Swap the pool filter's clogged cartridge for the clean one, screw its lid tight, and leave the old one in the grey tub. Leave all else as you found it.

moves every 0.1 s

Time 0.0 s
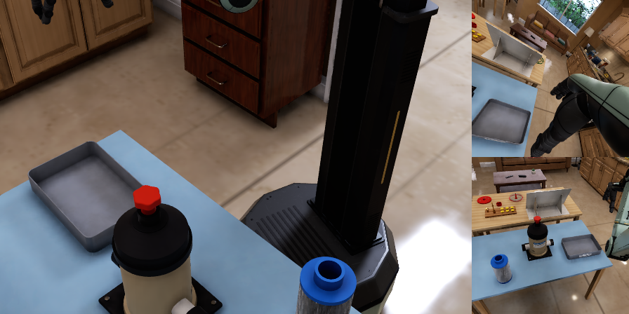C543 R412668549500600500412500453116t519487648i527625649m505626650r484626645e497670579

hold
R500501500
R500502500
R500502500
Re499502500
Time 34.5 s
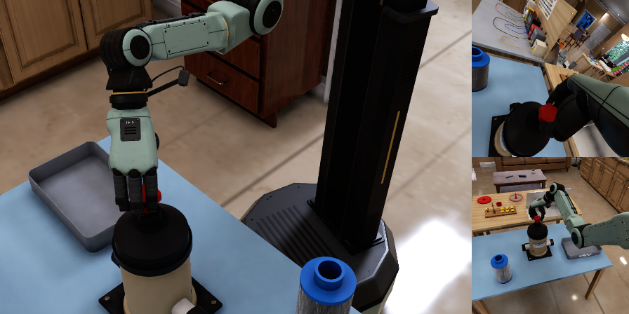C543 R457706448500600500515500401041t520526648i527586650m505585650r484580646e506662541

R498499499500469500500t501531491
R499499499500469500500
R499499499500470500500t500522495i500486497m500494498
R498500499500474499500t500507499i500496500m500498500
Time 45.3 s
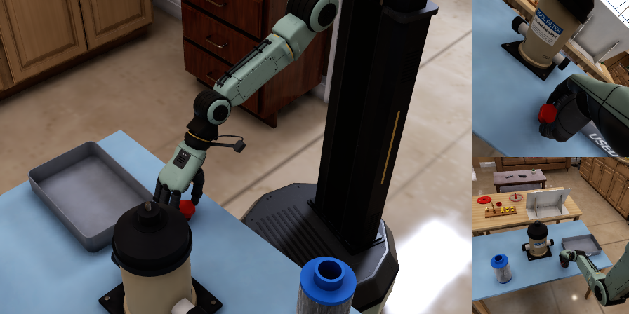C543 R467784512500600500434500425044t519524649i527588650m505587650r484580646e543686584

Rt500501500i500501500m500501500r500502500
Rt500499500i500502500m500502500r500503500
Rt500495500i500505500m500506500r500507500
Rt500492500i500507500m500508500r500512500
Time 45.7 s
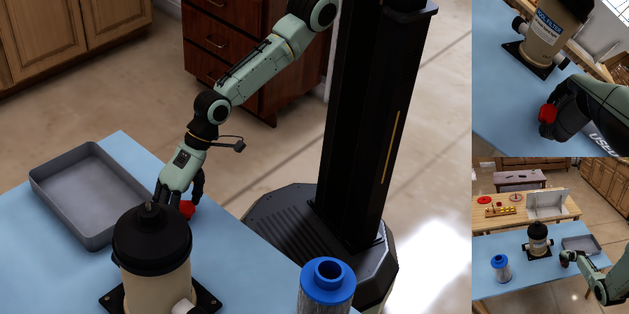C543 R467784512500600500434500425051t519522649i527592650m505591650r484585646e543686584

Rt500494500i500504500m500505500r500511500
Rt500498500
R500497500r500503500
R500488500t501498500i500502500m500502500r500503500
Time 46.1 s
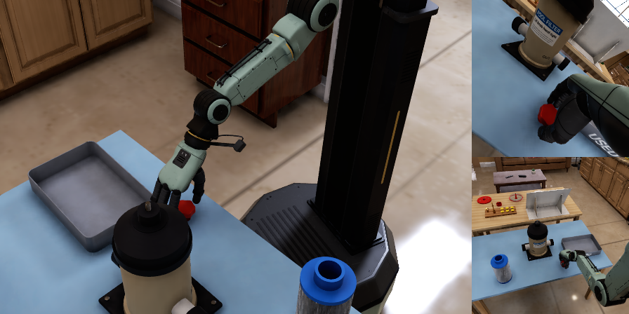C543 R467782512500600500434500425058t519518649i527594650m505594650r484595646e543686584

R500478500r500503500
R500469500t500498500
R501467500
R500473500
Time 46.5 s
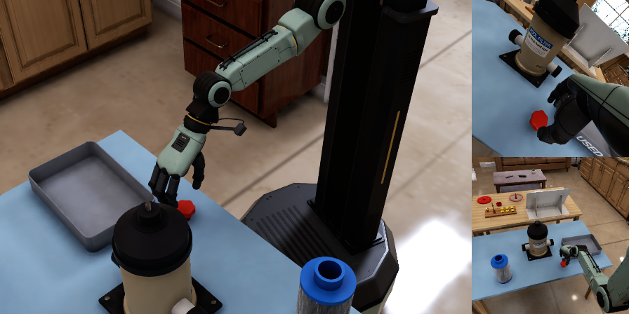C543 R467769512500600500434500425062t519516649i527596650m505596650r484597646e548686588

R500483500
R499493499
R499498499
R500500500
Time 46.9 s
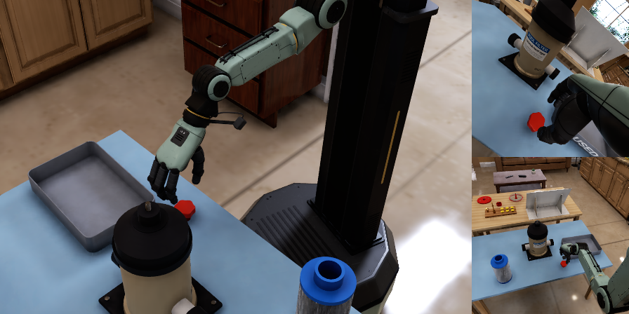C543 R467766512500600500434500425062t519516649i527596650m505596650r484597646e548686589

hold
Ri500501500
Rt500495501i499507501m500490496r500496499
Rt500485501i496517501m501470480r501474489
Rt500477500i494520500m502459457r502457467
Rt500477498i494519497m503469449r502458448
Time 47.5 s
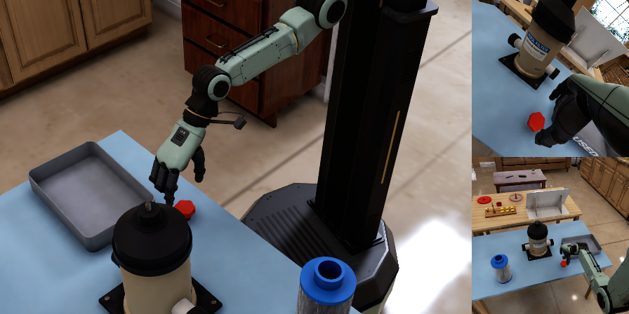C543 R467766512500600500434500425069t519501650i523613652m506566629r484570633e548686589

Ri496512497m502486462r503478448
Rm501499484
Rm500500494r500501488
Ri500503499r500500496
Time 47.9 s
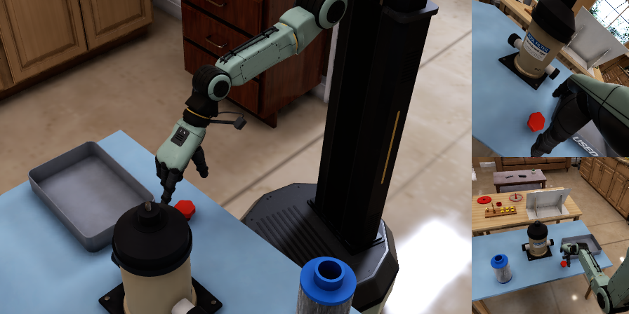C543 R467766512500600500434500425082t519487648i519623649m508553592r487549582e548686589

R500497498500501500500t500502501i500496501
R498490492498503499500t500506501i500492501
R497481486496505498500t500509501i500490501
R495471479493508497500t500511501i500493499
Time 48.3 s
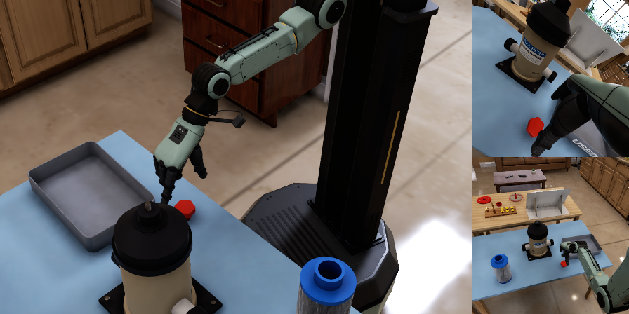C543 R466762508501600497430499428073t519491648i519614652m508553590r487548580e548686588

R494466476491511496500t500509500
R494466476490512496500t500506499i500495499
R495468477489513496500t500504499i500493500
R495469478488513495500t500507500i500490500
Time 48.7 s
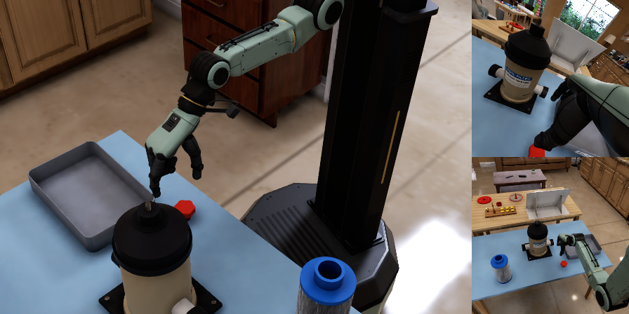C543 R464747497505598481418494443059t519502649i520606650m508553590r487548580e546686586

R496471480488513495500t500510500i500489500
R496473481489513496500t500510500i500495500
R496474480489513496500t500510500i500496500
R496474480488513495500t500501500i500497500
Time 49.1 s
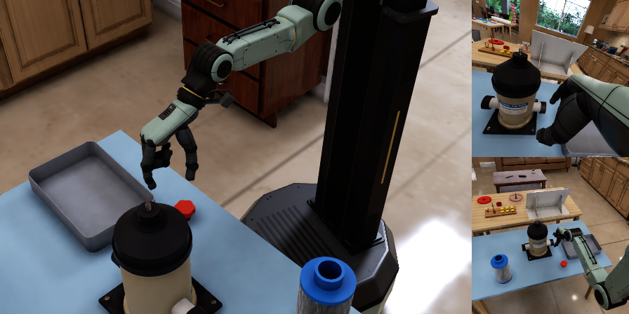C543 R462734487506593463408491462043t519513649i520597650m508553590r487548580e545686585

R496474481488513495500t501510499i501485498m500500497r500500498
R496473480489514496500t500500499i500498500m500499500r500501500
R496471479489514496500t500503500r500500501
R496470477488513495500m500500502r500500501
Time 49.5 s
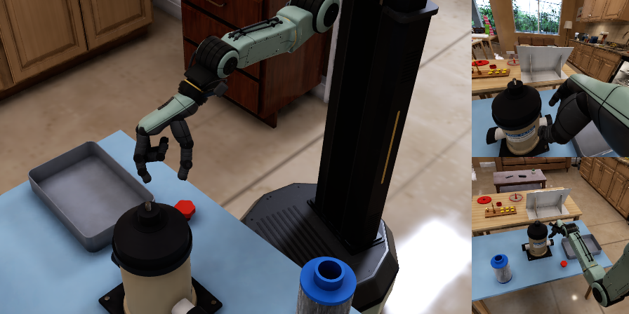C543 R460721478503584446401493484036t520517648i520592650m508552589r487549579e543685582

R496469476489513495500
R496467474490512496500t500501500
R496469476491510497500
R497476481494506498500
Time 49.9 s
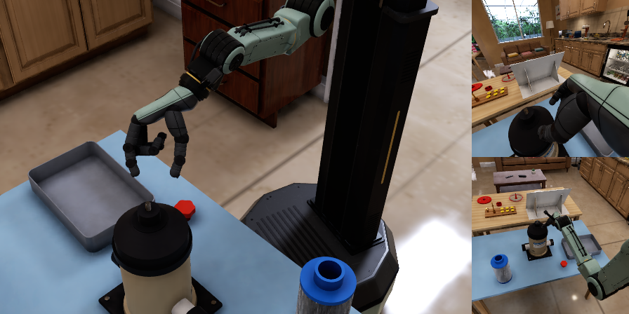C543 R458707466497575434400499503036t519518649i520594650m508552590r487548580e539684575

R498485488497503499500
R499493495
hold
hold
